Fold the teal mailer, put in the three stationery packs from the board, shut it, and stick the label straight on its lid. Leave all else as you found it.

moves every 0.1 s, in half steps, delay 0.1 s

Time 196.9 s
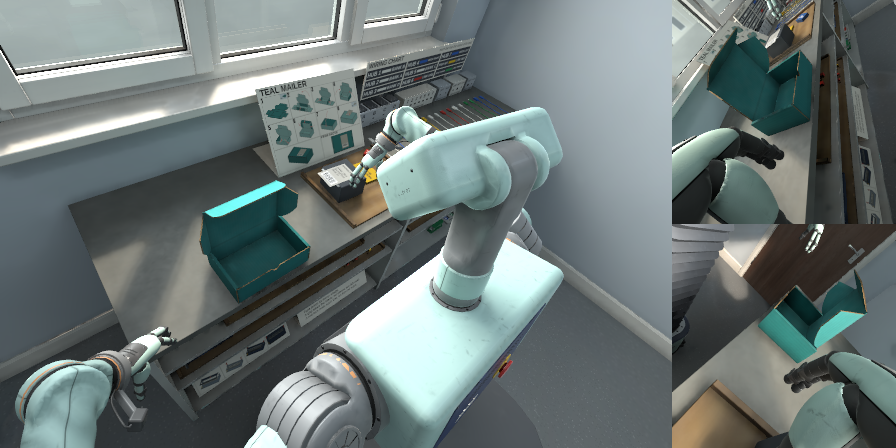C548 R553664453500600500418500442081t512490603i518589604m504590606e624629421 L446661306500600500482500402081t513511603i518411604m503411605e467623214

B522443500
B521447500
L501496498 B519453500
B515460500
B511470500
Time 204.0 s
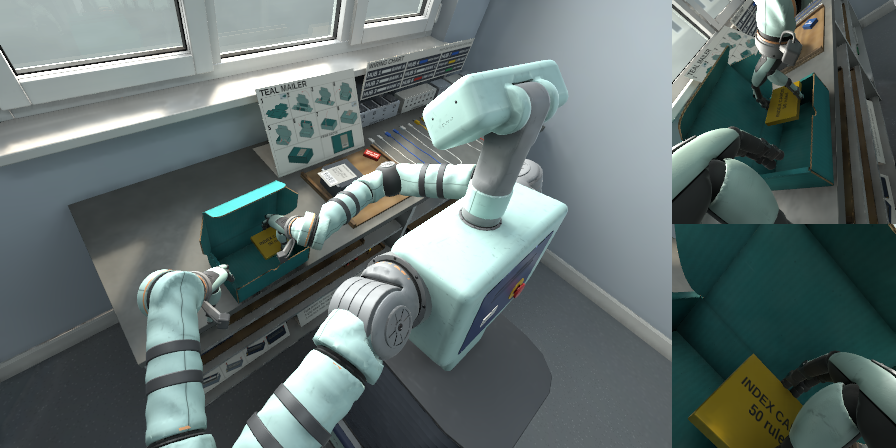C548 R486676394486598516435479573071t513497604i518580606m504580605e561638423 L465661339500600500482500402081t513511603i518411604m503411605e487623250

hold
R503496504
hold
hold
hold
R499528502491500491500t501511501i499493500m500496500
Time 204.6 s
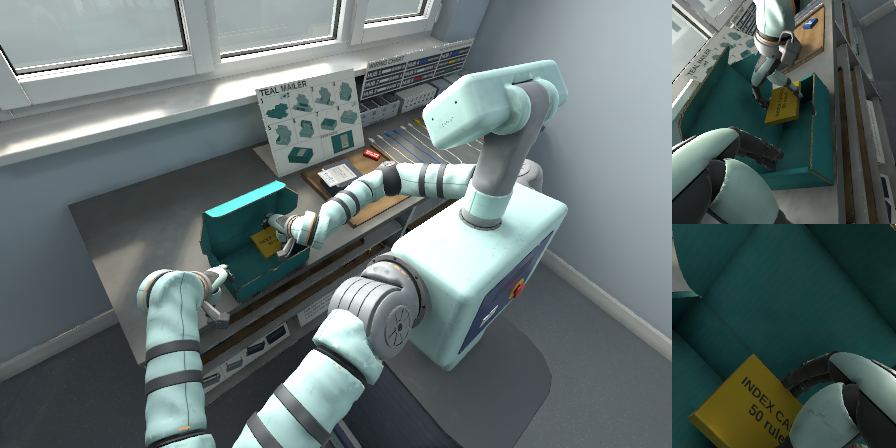C548 R486676394486598515435479573071t513497604i518580606m504580605e561638424 L464661339500600500482500402081t513511603i518411604m503411605e487623250

R495560502482500483500
R495568502480500482500
R497564501481500485500
R502550501489500492500
R504530502
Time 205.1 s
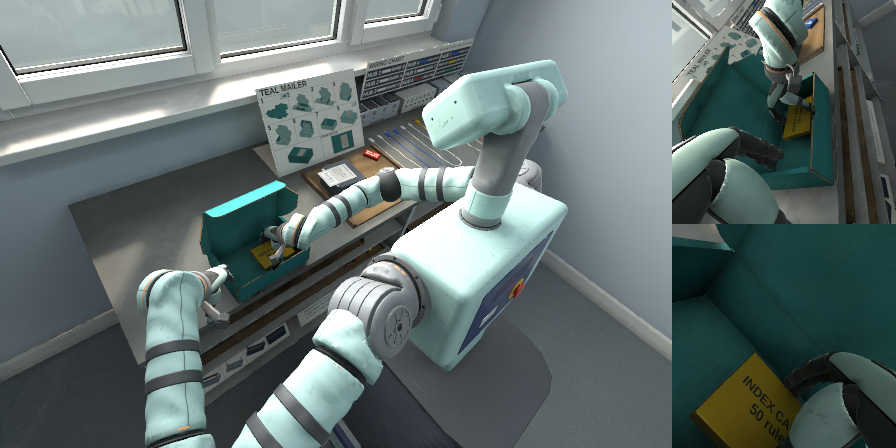C548 R485693394500600501433500575071t513497604i517580605m504580605e561641421 L464661339500600500482500402081t513511603i518411604m503411605e487623250

R503512499
hold
R503498499
hold
Rt500508501i500495501m500497500
Rt500503500i500498500m500499500
Rt500499500i500501500m500501500
Rt500499500i500501500m500501500
Rt500498500i500502500m500502500
Rt500498500i500502500m500503500
Rt500495499i500506499m500506500
Ri500505500m500506500
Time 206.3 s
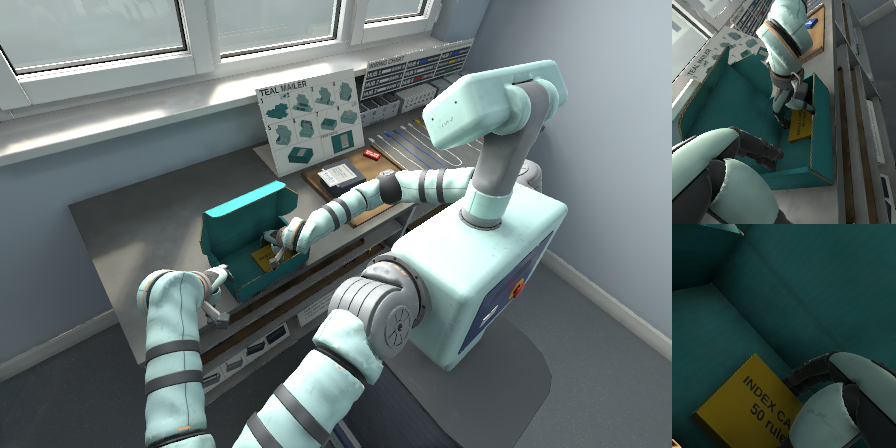C548 R485696394500600500433500574076t513494604i517583605m504583605e562643420 L464661339500600500482500402081t513511603i518411604m503411605e487623250

Ri500503500
Ri500502500
hold
hold
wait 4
R503490499e495490502
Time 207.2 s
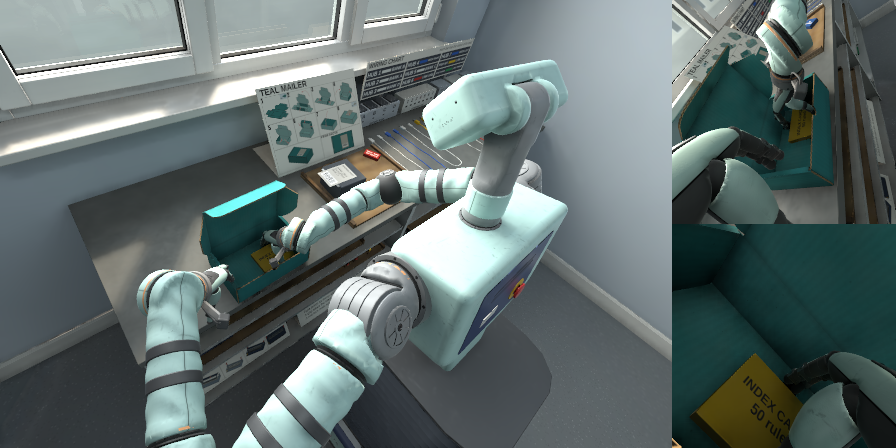C548 R485696394500600500433500574081t513490603i518589604m504589605e562643420 L464661339500600500482500402081t513511603i518411604m503411605e487623250

R503458499e493480510
R504424500501500503500e492476514
R513412493514500512500e495480513
R525418484525500520500
R554438472511500508500
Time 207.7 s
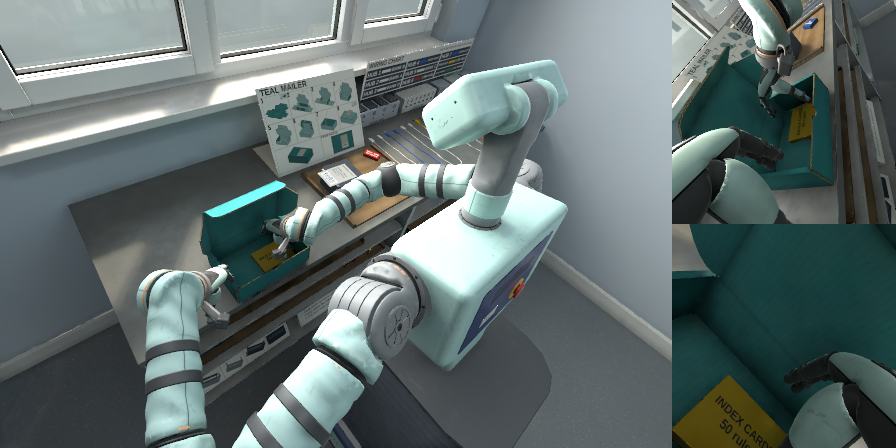C548 R486683394496600504433494574081t513490603i518589604m504589605e561639424 L464661339500600500482500402081t513511603i518411604m503411605e487623250

R582460474492500494500
R595478510488500489500e546528541
R601490549491502491500e557494576
R602496568493502492500e568480589
R598496575493498492500e585490582
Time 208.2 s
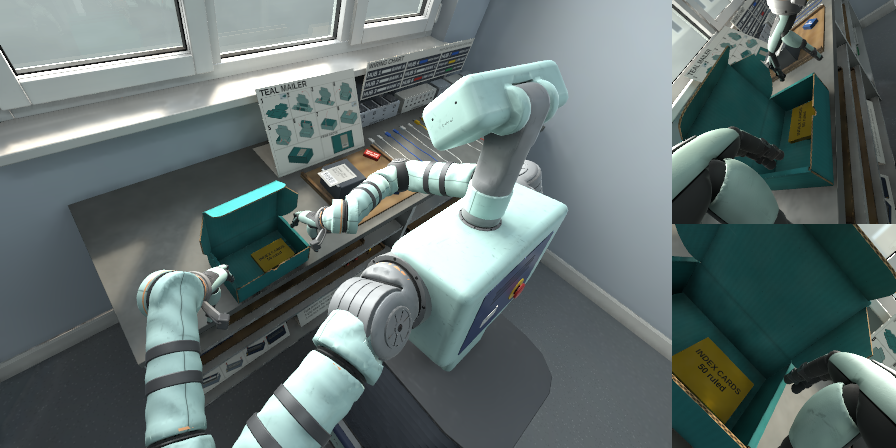C548 R509673397496600503433495574081t513490603i518589604m504589605e571642434 L465661339500600500482500402081t513511603i518411604m503411605e487623250

R591492580495492493500e603498574
R585488587498486495500e618496568
R583484590499482497500e633498557
R582484592501480498500e644492545
R580482593501478498500e648476534
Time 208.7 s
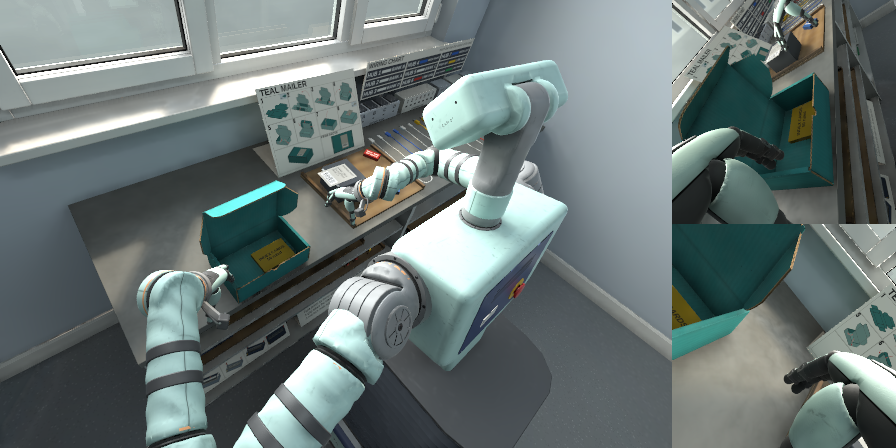C548 R533670420500600499425500566081t513490603i518589604m504589605e601641454 L465661339500600500482500402081t513511603i518411604m503411605e487623250

R580482593501478498500e651458522
R581484591503478499500
R579486590502478501500
R579496590500478500500
R578508592500478500500
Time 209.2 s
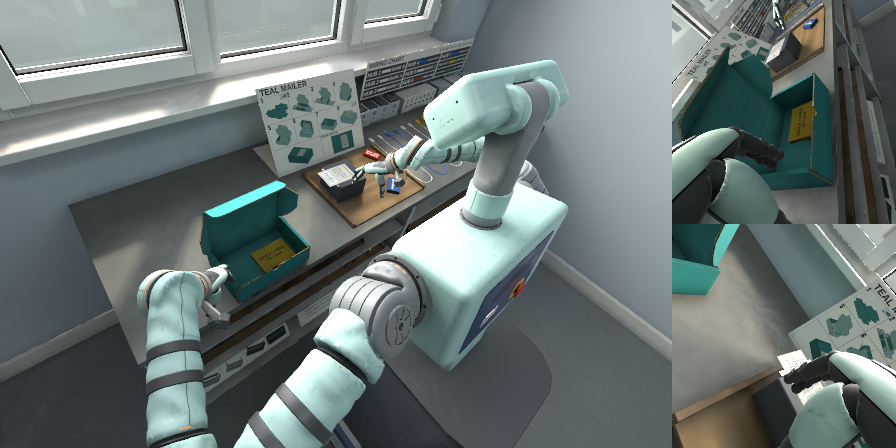C548 R555666446500600500412500548081t513490603i518589604m504589605e643628458 L465661339500600500482500402081t513511603i518411604m503411605e487623250

R578514592500478500500
R577514589500478500500
R577514589500478500500
R577512589500478500500
R571510583502480501500
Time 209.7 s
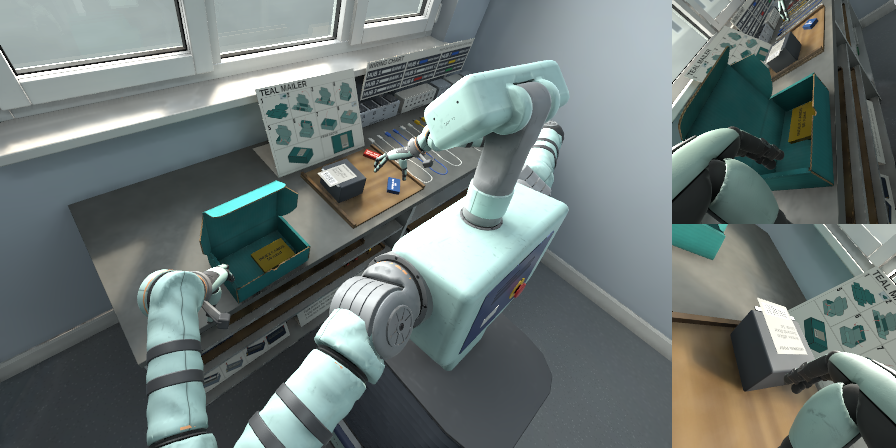C548 R576671471500600499404500529081t513490603i518589604m504589605e666609449 L465661339500600500482500402081t513511603i518411604m503411605e487623250

R558508570502482501500
R534504539503488499500
R512500511
hold
hold
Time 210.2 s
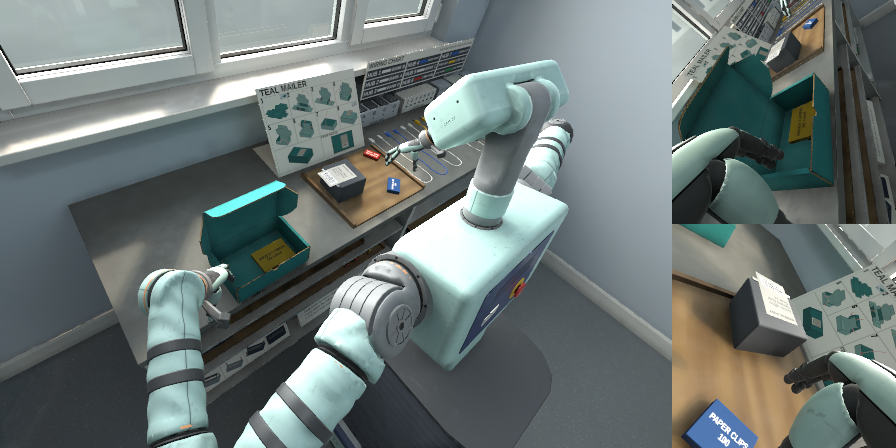C548 R586673484500600500402500519081t513490603i518589604m504589605e669605447 L465661339500600500482500402081t513511603i518411604m503411605e487623250

hold
hold
R500498496
hold
hold
hold
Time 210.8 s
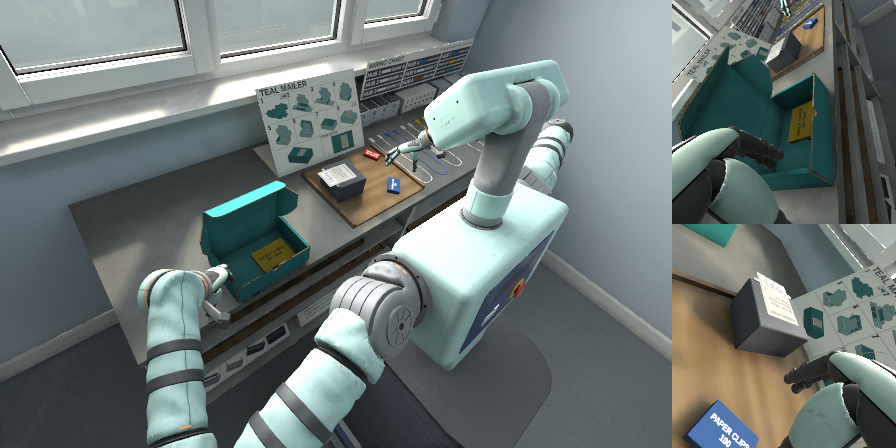C548 R586673483500600500402500519081t513490603i518589604m504589605e669605447 L465661339500600500482500402081t513511603i518411604m503411605e487623250

R500542496500498500500t500508501i500495501m500495500
R500582496500494500500
R501578498t500507501i500495501m500495500
R501558498500498500500m500499500
R502542496t500506501i500496501m500498500
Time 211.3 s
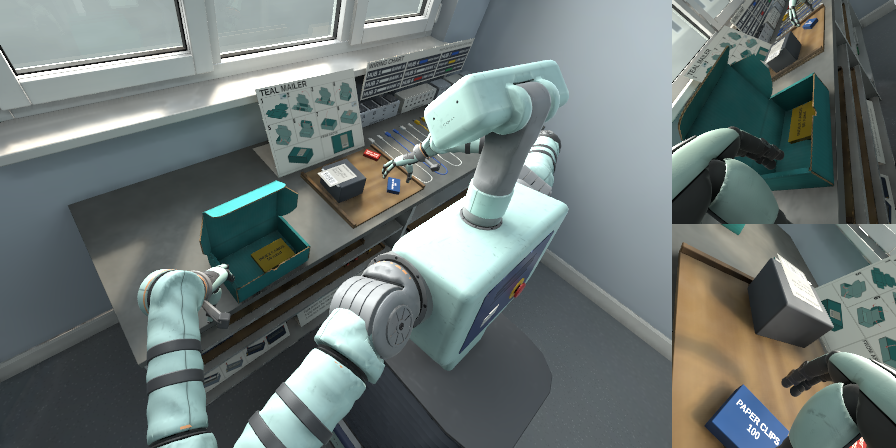C548 R586688483500600500401500516074t513498604i517584605m504584605e668615448 L465661339500600500482500402081t513511603i518411604m503411605e487623250

R502532496t500501500i500498500m500497500
R501518498t500503500i500499500m500499500
Rt500498500i500499499m500498500
hold
hold
hold
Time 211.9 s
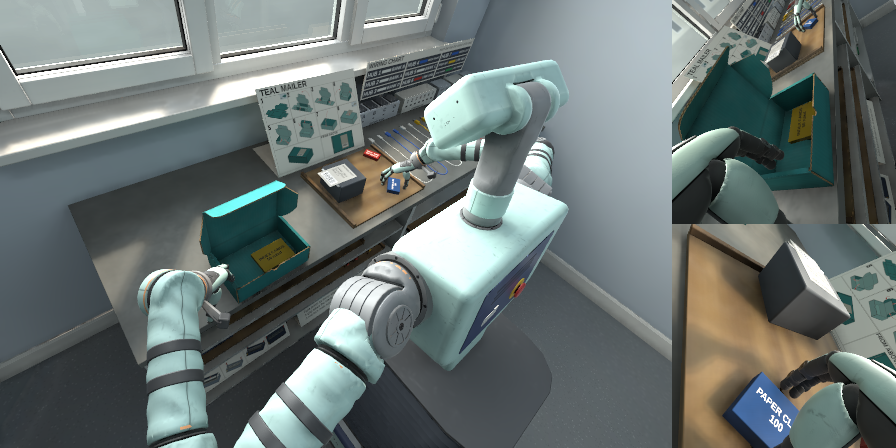C548 R586694483500600500401500516069t513499605i517580605m504581605e667621448 L465661339500600500482500402081t513511603i518411604m503411605e487623250

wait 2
R502496501
hold
R501496498
hold
Rt500502500i500496500m500497500
Rt500504500i500494500m500495500
Ri500494500m500495500
Rt500504500i500494500m500495500
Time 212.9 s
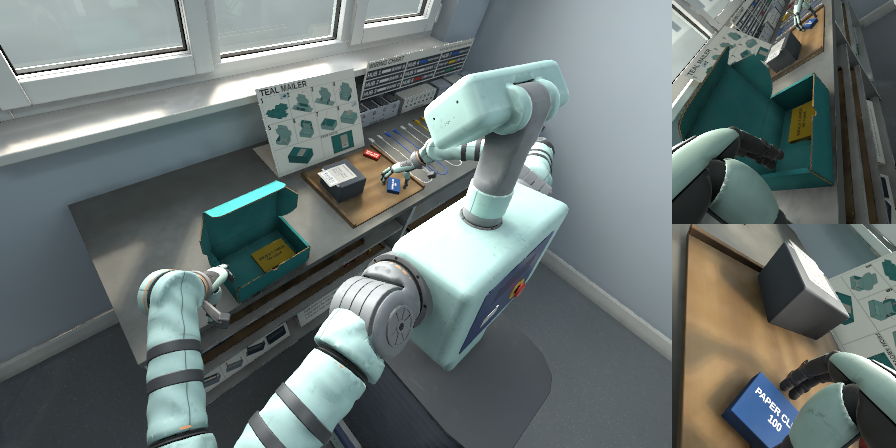C548 R586694483500600500401500516065t513500605i517577605m504578605e667621448 L465661339500600500482500402081t513511603i518411604m503411605e487623250

Rt500504500i500494500m500495500
Rt500504500i500494500m500495500
Rt500504500i500494500m500495500
Rt500504500i500495500m500495500
Rt500504500i500495500m500495500
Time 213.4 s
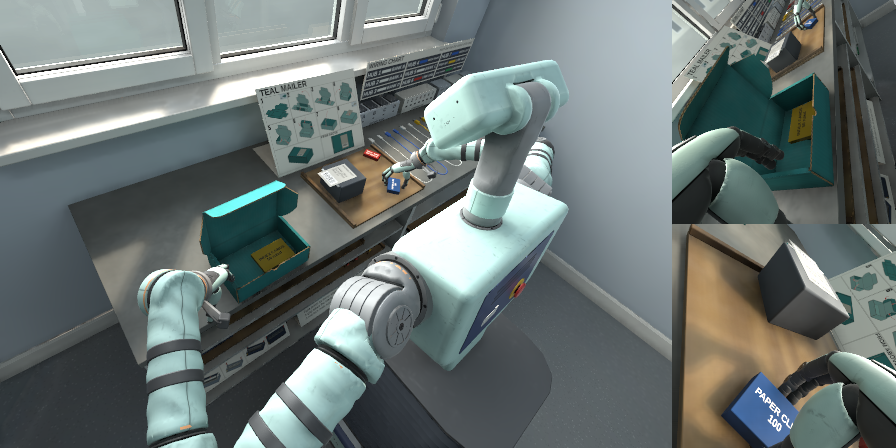C548 R586694483500600500401500516051t513506605i517568605m504571605e667621448 L465661339500600500482500402081t513511603i518411604m503411605e487623250

Rt500504500i500495500m500495500
Rt500504500i500495500m500495500
Rt500499500i500501500m500495500
Rm500495500
Rt500504500i500498500m499500500
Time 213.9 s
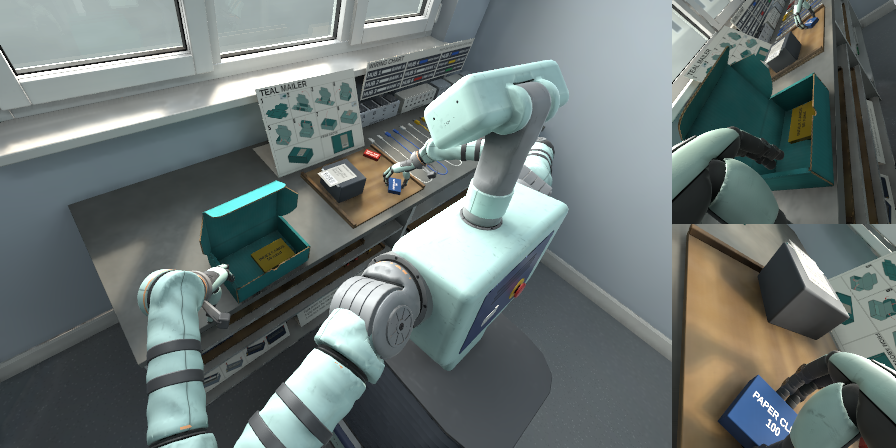C548 R586694483500600500401500516044t513508605i517564605m504564605e667621448 L465661339500600500482500402081t513511603i518411604m503411605e487623250

Rt500510499i500494499m500500499
Rt500514499i500492499m500499499
R501492498t500512499m500497499
R501458498t501512499i500492499m500495499
R500420500
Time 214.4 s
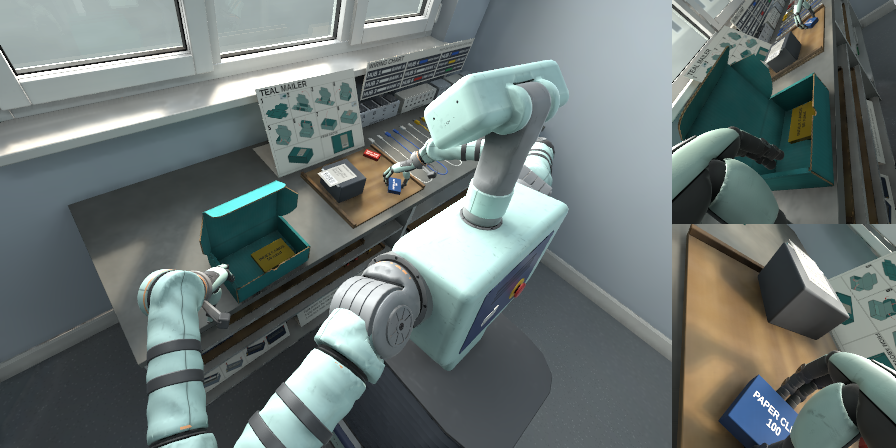C548 R586693483500600500401500516042t512510605i518564605m504565605e667620448 L465661339500600500482500402081t513511603i518411604m503411605e487623250

R501392498
R498382495
R491406486500502500500
R478440473500506500500
R455472444498514499500
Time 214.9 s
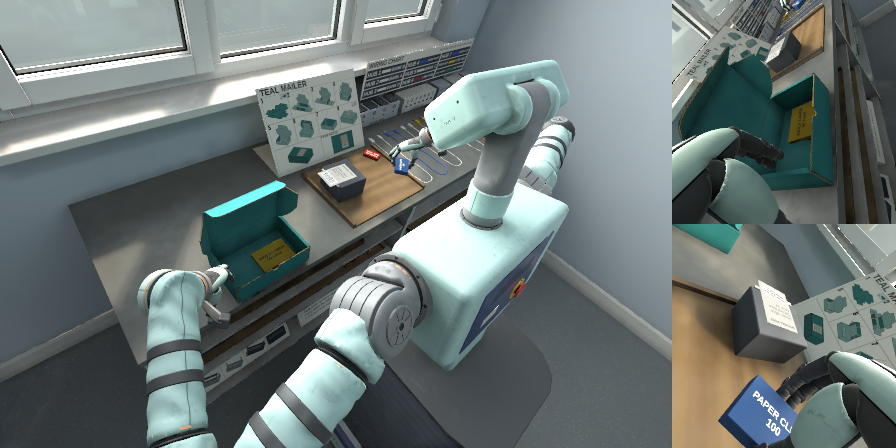C548 R585668481500600501401500517042t513509605i518563605m503564605e669602447 L465661339500600500482500402081t513511603i518411604m503411605e487623250

R432496416497520501500
R420506405499524502500
R419508402499526502500
R420506403499526502500
R420506405499526502500
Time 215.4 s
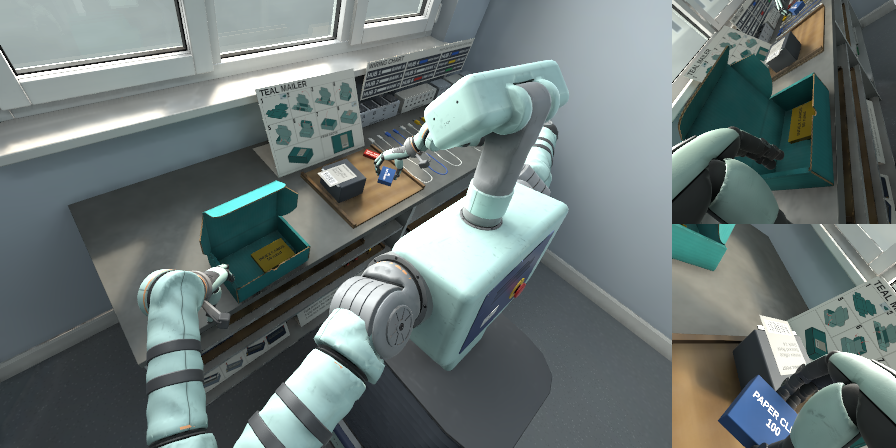C548 R567667460501600500406501535042t513509605i518563605m503564605e661612453 L465661339500600500482500402081t513511603i518411604m503411605e487623250

R419506405500526500500
R420506403500524500500
R420508403500524500500
R422508404500526500500e342566486
R422508404499526502500
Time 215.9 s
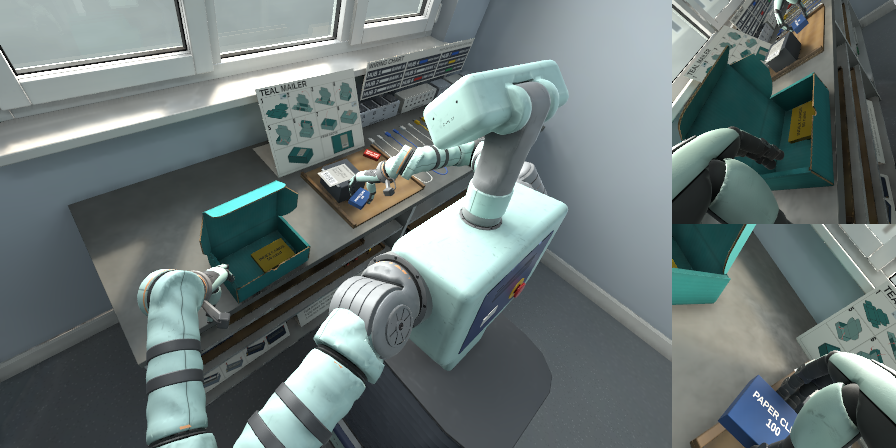C548 R544670433501600500417501556042t513509605i518563605m503564605e627635459 L465661339500600500482500402081t513511603i518411604m503411605e487623250

R420506403501524503500
R420506403502522501500
R420506405502520501500
R414502411503514504500
R408500417503506506500e393480429
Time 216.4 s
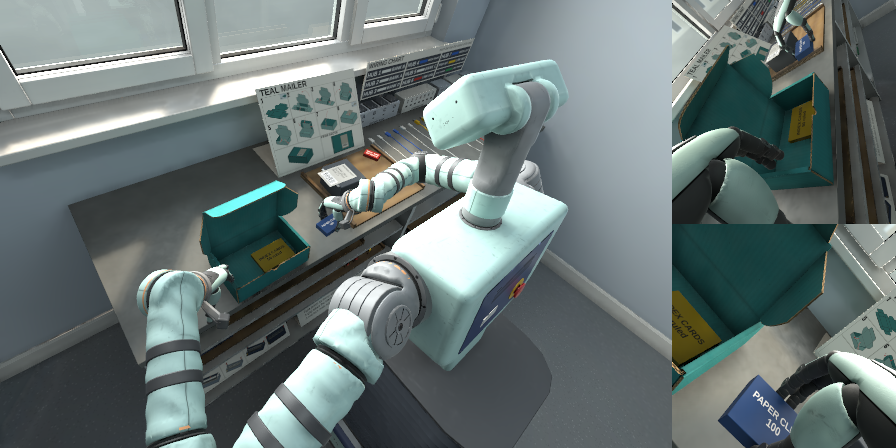C548 R521673407501600501431500573042t513509605i518563605m503564605e585643445 L464661339500600500482500402081t513511603i518411604m503411605e487623250

R405500424504502509500e405468431
R402502438508500511500e422474426
R400510478514500517500e446478444
R406514518518500521500
R444508524512498516500
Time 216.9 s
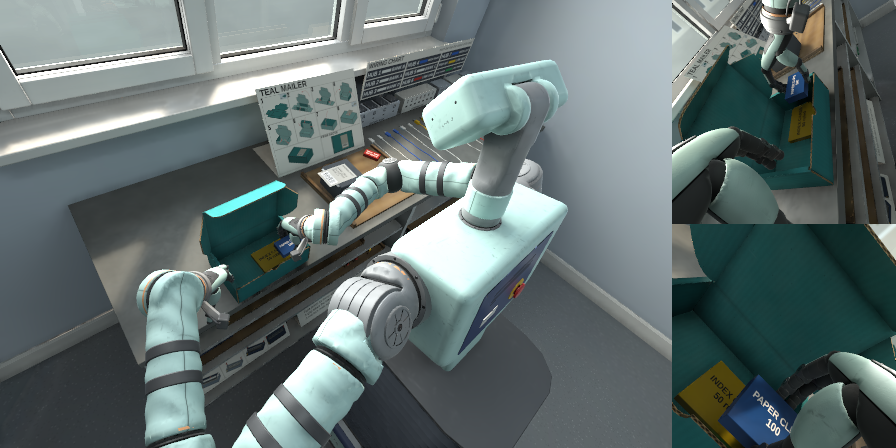C548 R493675390493599510434488574042t513509605i518563605m503564605e561637425 L464661339500600500482500402081t513511603i518411604m503411605e487623250

hold
R502496505
hold
R502500501
R498518504490500493500
